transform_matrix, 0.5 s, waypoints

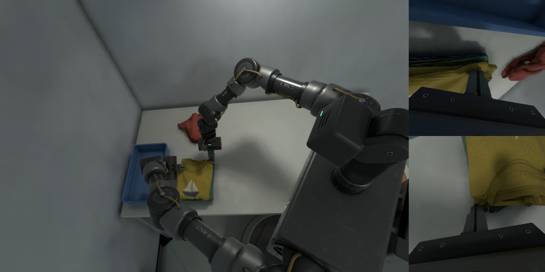R 528 -106 59, -21 34 -92, 85 52 0, 2. L 636 14 68, -8 -52 -85, 47 -77 42, 4. Base. Camera 152 286 1074, 40 -40 -83, -83 -53 -14
right matrix: -0.476 0.854 -0.209 0.528 0.782 0.520 0.344 -0.106 0.403 0.000 -0.915 0.059; gripper: 0.002
left matrix: 0.877 0.474 -0.084 0.636 0.367 -0.772 -0.519 0.014 -0.311 0.424 -0.851 0.068; gripper: 0.004
base: 0.000 0.000 0.000

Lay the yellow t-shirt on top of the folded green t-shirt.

right matrix: -0.476 0.854 -0.209 0.532 0.782 0.520 0.344 -0.107 0.402 0.000 -0.915 0.060; gripper: 0.017
left matrix: 0.876 0.475 -0.087 0.636 0.370 -0.775 -0.512 0.014 -0.311 0.416 -0.855 0.083; gripper: 0.011
